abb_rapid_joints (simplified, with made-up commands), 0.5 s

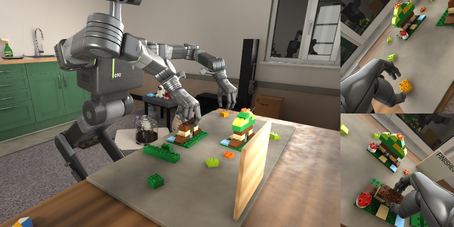R joints 112 17 -113 118 54 -76 110, 457 -3 816, 2 1 -100, 100 1 2, 25, tips 15 27 124, 24 67 125, 7 67 124, -10 42 56, -22 41 51. L joints 99 84 -101 118 75 -44 16, 455 341 804, 0 0 -100, -92 40 0, 41, tips 15 -18 124, 24 -74 125, 6 -74 125, -10 -40 66, -22 -40 59. Torso joints 188. Base. Camera 880 -691 1117, -57 76 -31, 80 60 1
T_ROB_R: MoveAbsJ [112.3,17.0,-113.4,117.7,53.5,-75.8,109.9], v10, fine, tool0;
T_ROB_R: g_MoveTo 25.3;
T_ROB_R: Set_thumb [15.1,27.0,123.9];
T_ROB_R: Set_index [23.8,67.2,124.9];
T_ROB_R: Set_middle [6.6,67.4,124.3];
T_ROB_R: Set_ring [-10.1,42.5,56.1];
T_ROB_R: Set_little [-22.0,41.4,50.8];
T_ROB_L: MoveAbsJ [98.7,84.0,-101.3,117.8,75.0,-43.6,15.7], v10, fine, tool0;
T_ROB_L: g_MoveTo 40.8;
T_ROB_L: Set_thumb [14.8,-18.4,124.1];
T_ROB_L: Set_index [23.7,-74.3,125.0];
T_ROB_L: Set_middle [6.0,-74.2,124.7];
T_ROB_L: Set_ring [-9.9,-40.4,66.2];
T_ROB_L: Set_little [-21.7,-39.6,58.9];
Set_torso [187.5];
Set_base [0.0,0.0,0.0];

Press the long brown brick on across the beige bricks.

T_ROB_R: MoveAbsJ [113.2,17.1,-112.3,117.8,55.7,-76.5,108.9], v20, fine, tool0;
T_ROB_R: g_MoveTo 30.0;
T_ROB_R: Set_thumb [14.9,24.1,124.1];
T_ROB_R: Set_index [23.9,69.0,125.0];
T_ROB_R: Set_middle [6.3,69.2,124.6];
T_ROB_R: Set_ring [-10.6,42.0,56.7];
T_ROB_R: Set_little [-21.7,41.4,50.7];
T_ROB_L: MoveAbsJ [98.8,84.1,-101.2,118.0,75.0,-43.7,15.7], v10, fine, tool0;
T_ROB_L: g_MoveTo 41.3;
T_ROB_L: Set_thumb [14.9,-18.5,124.2];
T_ROB_L: Set_index [23.7,-74.5,125.0];
T_ROB_L: Set_middle [5.9,-74.9,124.7];
T_ROB_L: Set_ring [-10.0,-40.4,66.3];
T_ROB_L: Set_little [-21.7,-39.7,59.0];
Set_base [0.0,-0.1,0.0];
